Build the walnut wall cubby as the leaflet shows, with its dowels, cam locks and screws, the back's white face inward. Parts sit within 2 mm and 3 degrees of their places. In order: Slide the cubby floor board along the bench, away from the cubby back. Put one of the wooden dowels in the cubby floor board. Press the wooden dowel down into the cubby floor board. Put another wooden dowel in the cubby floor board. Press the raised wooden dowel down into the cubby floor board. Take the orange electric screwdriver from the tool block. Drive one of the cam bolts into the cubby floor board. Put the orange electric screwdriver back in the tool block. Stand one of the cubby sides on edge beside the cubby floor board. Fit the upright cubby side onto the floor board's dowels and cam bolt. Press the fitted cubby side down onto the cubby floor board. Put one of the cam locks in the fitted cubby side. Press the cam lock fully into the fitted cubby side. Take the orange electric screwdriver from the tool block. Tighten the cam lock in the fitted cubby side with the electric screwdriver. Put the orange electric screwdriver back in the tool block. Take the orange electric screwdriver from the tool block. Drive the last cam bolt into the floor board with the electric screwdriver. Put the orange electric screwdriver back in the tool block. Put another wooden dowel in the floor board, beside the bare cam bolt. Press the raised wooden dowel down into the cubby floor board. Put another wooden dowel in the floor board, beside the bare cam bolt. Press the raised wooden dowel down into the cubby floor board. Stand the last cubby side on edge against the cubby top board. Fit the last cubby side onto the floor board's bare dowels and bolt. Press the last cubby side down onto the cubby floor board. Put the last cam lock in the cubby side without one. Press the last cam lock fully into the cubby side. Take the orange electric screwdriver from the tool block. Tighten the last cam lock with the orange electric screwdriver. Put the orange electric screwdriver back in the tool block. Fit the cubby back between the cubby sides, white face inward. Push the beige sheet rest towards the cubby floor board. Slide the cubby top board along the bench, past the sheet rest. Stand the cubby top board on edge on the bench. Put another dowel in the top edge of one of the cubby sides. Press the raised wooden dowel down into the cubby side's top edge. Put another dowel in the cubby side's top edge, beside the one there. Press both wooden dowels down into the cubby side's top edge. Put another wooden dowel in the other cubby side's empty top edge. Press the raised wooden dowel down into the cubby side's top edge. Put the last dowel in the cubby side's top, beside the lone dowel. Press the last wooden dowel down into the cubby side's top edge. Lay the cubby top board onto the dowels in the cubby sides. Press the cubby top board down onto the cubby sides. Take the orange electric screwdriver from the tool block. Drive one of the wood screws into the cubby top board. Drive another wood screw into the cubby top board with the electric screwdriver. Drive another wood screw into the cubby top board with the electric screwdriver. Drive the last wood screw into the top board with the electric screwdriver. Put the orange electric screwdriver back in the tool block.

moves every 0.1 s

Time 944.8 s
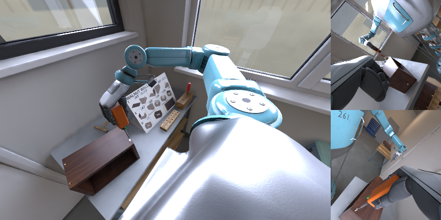C546 R455580317490599491431486428038t512512628i523566629m503564635e544542357 L373598238512593535425532442000t521456581i517452624m506457574e396554160 E443546

R500507500
R500506500500500501500
R500503500
hold
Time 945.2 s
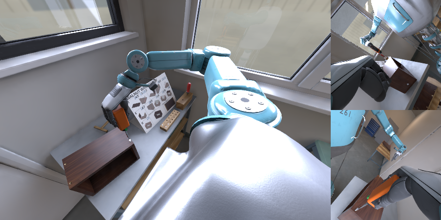C546 R455582317488599491432485429038t512512628i523565629m503564635e545543356 L373598238512593535425532442000t521456581i517452624m506457574e396554160 E443546

hold
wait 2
R501500500
R501502500
R501503500
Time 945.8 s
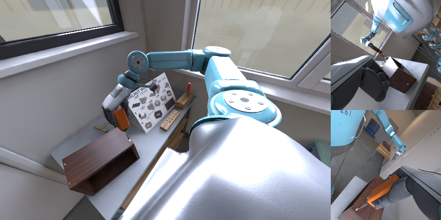C546 R456583317488599491432485429038t512512628i523565629m503564635e545543356 L373598238512593535425532442000t521456581i517452624m506457574e396554160 E443546

R501503500
R501502500
R500503500
R500503500
